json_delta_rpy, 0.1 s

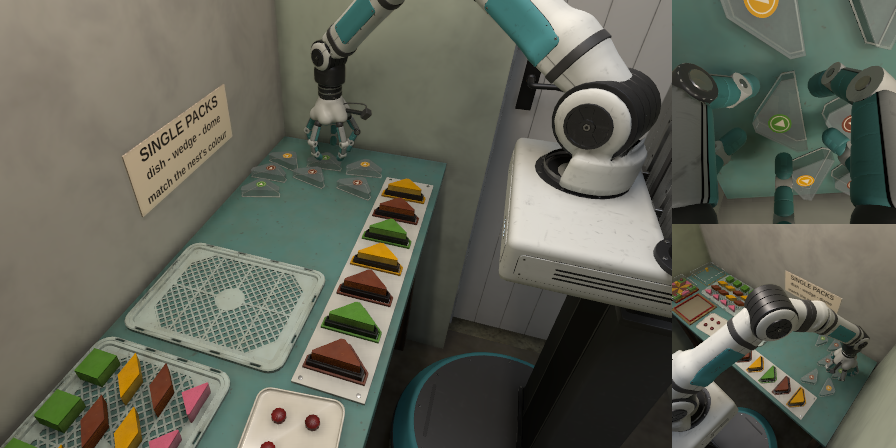R 604 -283 57, -1 0 -100, 86 51 -1, 74, tips 0 -45 146, 42 -14 147, 27 36 147, -27 36 146, -42 -14 147. Base. Camera 234 736 662, 26 -74 -62, -94 -33 0

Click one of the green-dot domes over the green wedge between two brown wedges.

{"arm": {"position": {"x": 4.2, "y": -1.6, "z": -3.7}, "rotation": {"roll": -0.1, "pitch": -0.1, "yaw": -1.1}}}
